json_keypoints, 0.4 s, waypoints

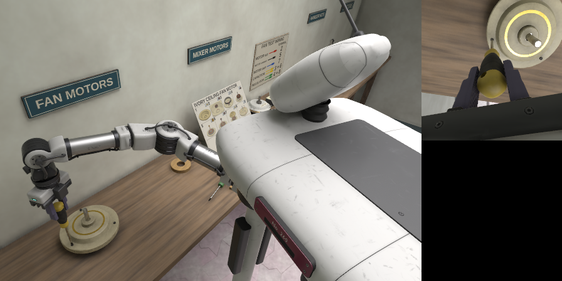R 517 573 223, 0 0 -100, 74 -67 0, 33. Base. Camera -200 433 919, 73 -38 -57, -43 -90 5
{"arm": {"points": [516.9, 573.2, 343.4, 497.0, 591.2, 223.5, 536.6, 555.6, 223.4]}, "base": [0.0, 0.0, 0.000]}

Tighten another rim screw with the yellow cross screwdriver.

{"arm": {"points": [516.2, 573.4, 340.5, 508.8, 593.9, 220.5, 524.3, 553.1, 220.5]}}
